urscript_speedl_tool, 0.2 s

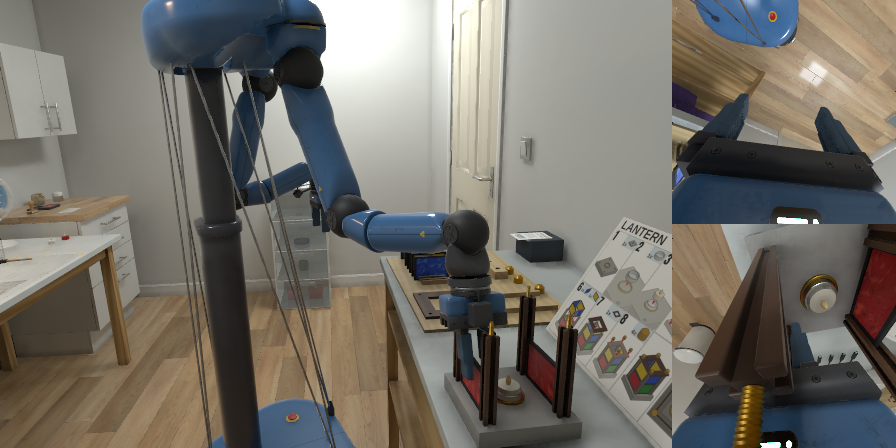R 211 416 655, 4 97 -26, 100 -2 9, 22. L -73 402 1611, 0 100 0, -36 0 93, 94. Base. Camera 512, -1 24 97, 100 5 0

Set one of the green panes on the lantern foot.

speedl(in_tool([-0.010, 0.001, -0.035, 0.00, 0.00, 0.00]), a=5) # right
rq_move(195) # right
speedl(in_tool([0.000, 0.000, 0.000, 0.00, 0.00, 0.00]), a=5) # left
rq_move(0) # left
set_base([0.000, 0.000, 0.00])
